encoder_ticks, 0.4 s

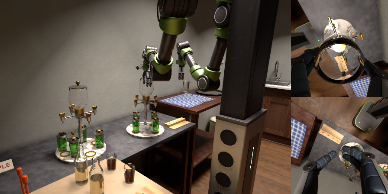R joints 19 9 125 -23 -99 -155, 475 -399 405, 0 0 -100, -58 82 0, 15, tips 0 -16 145, 12 16 147, -12 15 147. L joints -37 35 77 -8 -73 -170, 608 -163 370, 0 1 -100, 89 -45 0, 91, tips 0 55 145, 12 -53 147, -12 -53 147. Torso joints 841. Base. Camera -383 845 608, 68 -69 -23, -71 -71 2
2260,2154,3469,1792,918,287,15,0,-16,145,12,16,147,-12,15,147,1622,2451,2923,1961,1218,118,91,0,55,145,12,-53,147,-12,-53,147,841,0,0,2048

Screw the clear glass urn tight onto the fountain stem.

2260,2154,3468,1792,919,287,14,0,-16,145,12,15,147,-12,16,147,1611,2459,2908,1886,1206,237,97,0,59,145,12,-57,147,-12,-57,147,841,0,0,2048
